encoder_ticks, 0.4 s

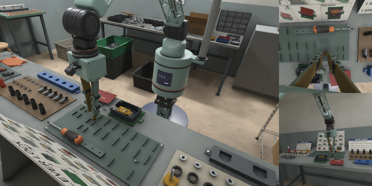R joints 2 41 94 0 45 8, 856 -22 922, 0 0 -100, -17 -99 0, 22. Torso joints 69. Base. Camera 1242 420 1386, -72 -41 -56, -52 85 5
2066,2513,3115,2049,2563,2143,22,69,0,0,2048

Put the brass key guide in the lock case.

2065,2526,3118,2046,2549,2159,22,69,0,0,2048
